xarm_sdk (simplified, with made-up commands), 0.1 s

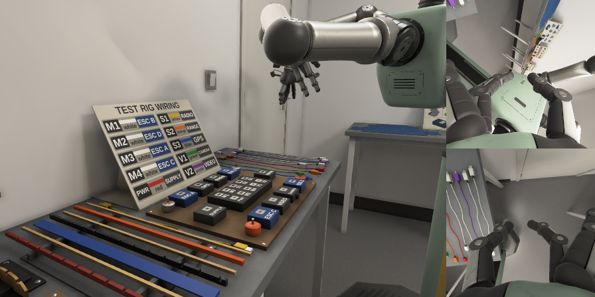R 662 -45 244, 22 1 -98, 37 -92 8, 24, tips 0 -22 145, 23 102 129, 0 20 147, -23 102 129. L 336 165 376, -16 -88 -45, 32 -47 82, 23, tips 0 21 145, 23 -103 129, 0 -20 146, -23 -103 129. Base. Camera -311 1091 317, 77 -60 -21, -61 -79 0
right.set_servo_cartesian([662.4, -44.7, 243.8, 175.4, -11.7, 22.9])
right.set_gripper_position(160)
right.move_thumb(0.0, -21.7, 144.9)
right.move_index(23.0, 102.5, 129.0)
right.move_middle(0.0, 19.7, 146.6)
right.move_ring(-23.0, 102.5, 129.0)
left.set_servo_cartesian([336.3, 164.6, 375.9, 118.5, 21.1, 0.5])
left.set_gripper_position(158)
left.move_thumb(0.0, 21.5, 144.7)
left.move_index(23.0, -103.1, 128.6)
left.move_middle(0.0, -19.6, 146.3)
left.move_ring(-23.0, -103.1, 128.6)
base.move(0.0, 0.0, 0.0)

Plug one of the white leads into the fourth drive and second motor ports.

right.set_servo_cartesian([662.3, -44.8, 243.3, 175.4, -11.7, 22.9])
right.move_thumb(0.0, -21.4, 144.9)
right.move_index(23.0, 103.1, 129.0)
right.move_middle(0.0, 20.0, 146.7)
right.move_ring(-23.0, 103.1, 129.0)
left.set_servo_cartesian([338.7, 151.6, 371.3, 120.7, 38.9, 7.2])
left.set_gripper_position(161)
left.move_thumb(0.0, 22.1, 144.7)
left.move_index(23.0, -103.1, 128.7)
left.move_middle(0.0, -19.5, 146.6)
left.move_ring(-23.0, -103.1, 128.7)
base.move(-0.2, 0.0, 0.0)
